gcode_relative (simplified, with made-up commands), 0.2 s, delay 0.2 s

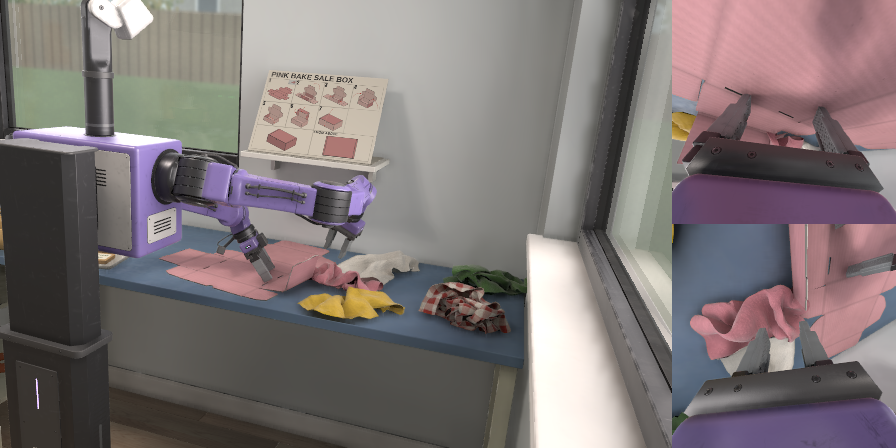R 545 -415 117, 21 35 -91, 9 92 38, 42. L 508 -216 20, 19 -50 -84, 93 36 0, 88. Base. Camera -1036 -934 629, 92 30 -25, 33 -94 7

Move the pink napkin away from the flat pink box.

T1 G91 G1 X-24.2 Y11.0 Z-3.4 A0.4 B-0.4 C-1.0 S42.5
T2 G91 G1 X0.0 Y0.0 Z0.0 A0.0 B0.0 C0.0 S88.2
